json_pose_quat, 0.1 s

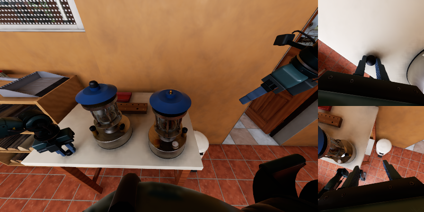R 317 -379 292, 41 11 -91, 25 -97 0, 68. L 442 331 16, 0 1 -100, 25 -97 -1, 26. Base. Camera 112 -20 490, 75 -18 -64, -23 -97 0
{"right": {"position": [0.317, -0.379, 0.292], "rotation": [0.029, -0.968, -0.124, -0.215], "gripper": 0.068}, "left": {"position": [0.442, 0.331, 0.016], "rotation": [0.004, -0.992, -0.126, 0.002], "gripper": 0.026}, "base": [0.000, 0.000, 0.000]}

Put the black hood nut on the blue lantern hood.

{"left": {"position": [0.441, 0.330, 0.026], "gripper": 0.016}}
